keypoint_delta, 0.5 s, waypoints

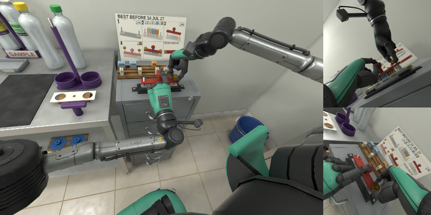R 89 300 426, 0 100 1, -66 -1 75, 8, tips 15 31 124, 17 63 126, 7 44 69, -10 42 62, -22 41 56. L 22 329 381, -22 45 87, 14 89 -43, 0, tips 32 -78 94, 29 -110 122, 6 -40 64, -10 -37 59, -22 -38 55. Base. Head -31 40. Camera 1224, 8 76 64, 99 -10 0

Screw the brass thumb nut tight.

R501501502503500494496500503t490497500i507503500m500500499r500500500l500500500 L500506502499504497499505498t500500500i497525504m500500500r500500500l500500501 B500500500 E500500
